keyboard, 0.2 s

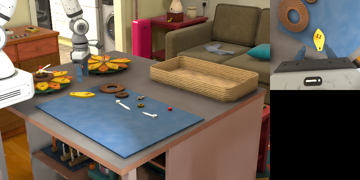R -242 533 1558, 0 100 1, -21 1 -98, 66. Base. Camera 625, -1 36 93, 100 2 0

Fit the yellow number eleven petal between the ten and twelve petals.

> a1 f22 s13 q1
